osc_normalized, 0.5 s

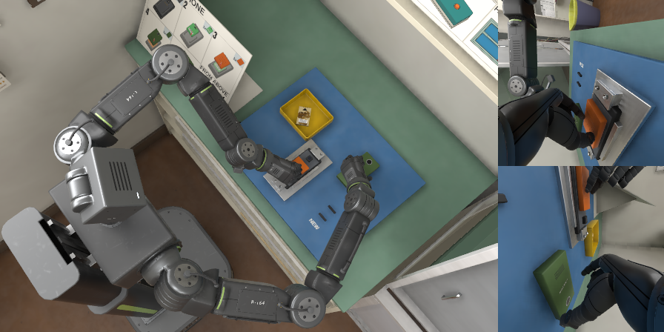R 664 -234 57, 70 -1 -71, 1 100 -1, 49, tips 13 -3 104, 12 81 106, 6 37 62, -8 34 56, -18 33 50. L 514 -118 59, 70 0 -71, 0 100 0, 15, tips 13 -19 105, 13 -56 105, 6 -36 62, -9 -34 55, -18 -33 50. Base. Camera 157 -394 1448, 18 25 -95, 78 -62 -2

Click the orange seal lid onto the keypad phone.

[-0.002, 0.001, 0.002, 0.000, 0.000, 0.000, -0.22, 0.000, 0.000, 0.000, 0.000, 0.000, 0.000, 0.000, 0.000, 0.000, 0.000, 0.000, 0.000, 0.000, 0.000, 0.000, -0.002, -0.001, -0.064, 0.000, 0.000, 0.000, 0.67, 0.003, -0.011, -0.003, 0.001, -0.008, 0.002, 0.000, 0.004, 0.007, 0.001, 0.001, 0.006, -0.010, 0.000, -0.001, 0.000, 0.000, 0.000]
